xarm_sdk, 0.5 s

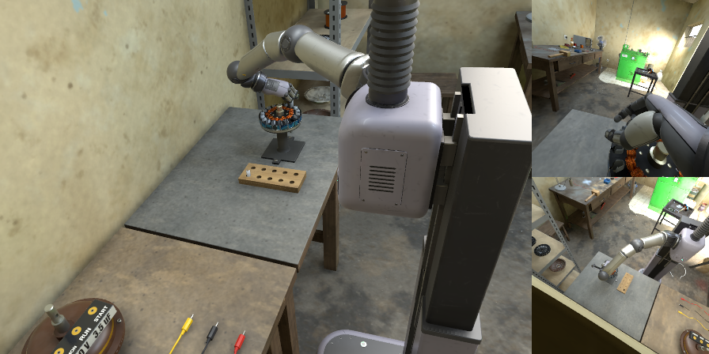R 371 -540 971, -29 -56 -78, -94 31 13, 8, tips 13 25 104, 13 55 106, 6 36 58, -8 33 53. Base. Camera 27 624 1586, 30 -73 -61, -95 -30 -11
arm.set_servo_cartesian([371.5, -540.1, 971.2, 170.5, -37.9, -102.1])
arm.set_gripper_position(83)
arm.move_thumb(13.0, 25.1, 104.3)
arm.move_index(12.9, 54.6, 105.6)
arm.move_middle(5.7, 36.5, 57.6)
arm.move_ring(-8.2, 33.3, 53.0)
base.move(0.0, 0.0, 0.0)

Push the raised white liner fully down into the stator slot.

arm.set_servo_cartesian([377.7, -563.4, 972.4, 157.3, -42.8, -79.7])
arm.set_gripper_position(85)
arm.move_thumb(12.6, 24.8, 104.4)
arm.move_index(12.2, 53.7, 105.6)
arm.move_middle(4.8, 35.6, 61.7)
arm.move_ring(-8.3, 33.5, 55.5)
base.move(0.1, 0.0, 0.0)
